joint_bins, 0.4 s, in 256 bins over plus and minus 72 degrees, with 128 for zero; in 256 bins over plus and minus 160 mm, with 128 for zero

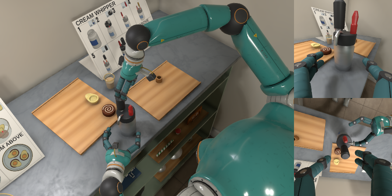R joints 149 30 -98 75 -52 77 138, 474 106 253, 16 12 -98, -37 93 6, 59, tips 0 -39 146, 12 37 147, -12 38 147. L joints 8 40 9 136 -103 44 -116, 434 174 78, 66 -73 -19, -74 -67 0, 97, tips 0 58 145, 12 -56 147, -12 -56 147. Torso joints 433. Base. Camera -25 463 963, 47 -42 -78, -67 -74 -1

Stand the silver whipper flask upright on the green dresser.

138 151 126 169 113 102 150 121 128 128 128 128 128 128 128 128 128 117 133 145 133 146 130 123 197 128 128 128 128 128 128 128 128 128 128 128 128 128
